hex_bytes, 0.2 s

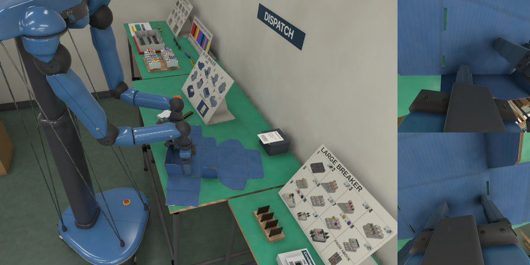R -10 1059 1063, 14 99 -1, -4 0 -100, 80. L -73 1047 1187, 2 97 -25, -4 -25 -97, 0. Base. Camera 1076, 2 63 78, 100 -4 0

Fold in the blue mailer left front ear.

80080080080080080025888A7857D581B82580AFFF800800800
